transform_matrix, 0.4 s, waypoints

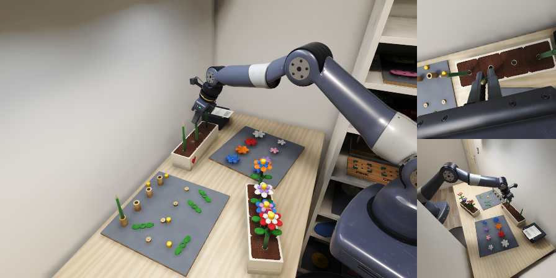R 798 69 190, 40 18 -90, 41 -91 0, 7. Base. Camera 86 654 733, 60 -56 -57, -68 -73 -1
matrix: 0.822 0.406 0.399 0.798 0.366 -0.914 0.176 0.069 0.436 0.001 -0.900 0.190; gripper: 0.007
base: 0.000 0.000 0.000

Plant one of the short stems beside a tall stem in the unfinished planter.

matrix: 0.832 0.366 0.417 0.819 0.331 -0.930 0.158 0.075 0.446 0.007 -0.895 0.187; gripper: 0.000
base: 0.000 0.000 0.001
